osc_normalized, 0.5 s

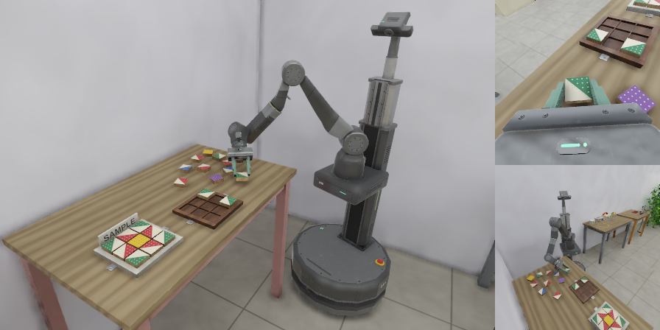R 580 -204 46, 45 68 -57, 83 -55 -1, 49. Base. Camera 1351 738 666, -59 -69 -43, -76 65 1

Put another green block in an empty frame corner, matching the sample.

[0.598, 0.094, 0.179, -0.001, 0.005, -0.347, 0.29, 0.000, 0.000, 0.000]
